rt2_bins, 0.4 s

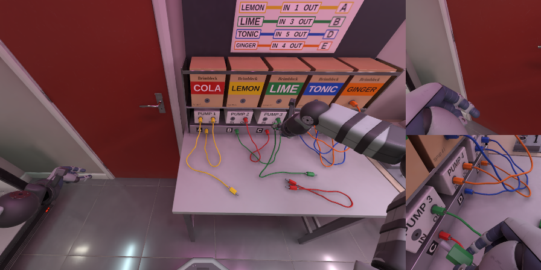R 636 -334 190, 72 36 -60, 3 -87 -49, 7, tips 14 25 105, 13 52 106, 5 37 56, -9 35 50. L 402 410 189, 53 -36 -77, -57 -82 0, 16, tips 13 -19 104, 13 -60 105, 6 -36 63, -8 -34 55. Base. Head 0 45. Camera 135 0 648, 71 0 -71, 0 -100 0

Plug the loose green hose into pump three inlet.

0 175 121 89 106 143 123 255 129 130 127 128 127 128 128 128 128 128 128 128 128 128 128 128 128 128 204 128 128 128 128 128 128 128 128 128 128 128 128 128 128 128 128 128
